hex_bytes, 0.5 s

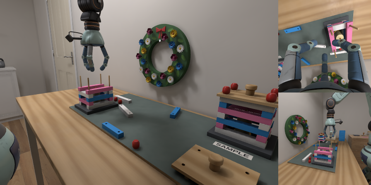R -192 66 666, 0 100 -2, -1 2 100, 47, tips 0 -31 147, 27 16 146, -27 16 146. Base. Camera 283, 0 25 97, 100 -1 0

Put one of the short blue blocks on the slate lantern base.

5C948CB377D7810C6BABD800800800800800800800800800800800800
